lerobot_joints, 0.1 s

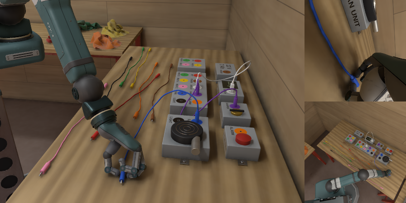R joints 85 60 85 -12 -46, 112 -694 1, -40 -34 -85, 65 -76 0, 8, tips 18 31 106, 18 63 108, 6 44 75. Torso joints 681. Base. Camera -131 -1153 481, 52 72 -46, 81 -59 0
{"j1.pos": 84.6, "j2.pos": 59.8, "j3.pos": 85.0, "j4.pos": -12.1, "j5.pos": -46.1, "grip.pos": 8, "thumb_x.pos": 17.8, "thumb_y.pos": 30.7, "thumb_z.pos": 106.5, "index_x.pos": 18.1, "index_y.pos": 63.3, "index_z.pos": 108.0, "middle_x.pos": 6.2, "middle_y.pos": 43.6, "middle_z.pos": 74.6, "t1.pos": 681.3, "forward.pos": 0.0, "left.pos": 0.0, "turn_left.pos": 0.0}

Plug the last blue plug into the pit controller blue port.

{"j1.pos": 84.6, "j2.pos": 60.2, "j3.pos": 84.6, "j4.pos": -12.1, "j5.pos": -46.1, "grip.pos": 3, "thumb_x.pos": 17.8, "thumb_y.pos": 35.0, "thumb_z.pos": 105.0, "index_x.pos": 18.1, "index_y.pos": 59.0, "index_z.pos": 106.4, "middle_x.pos": 6.2, "middle_y.pos": 43.6, "middle_z.pos": 72.6, "t1.pos": 681.3, "forward.pos": 0.0, "left.pos": 0.0, "turn_left.pos": 0.0}
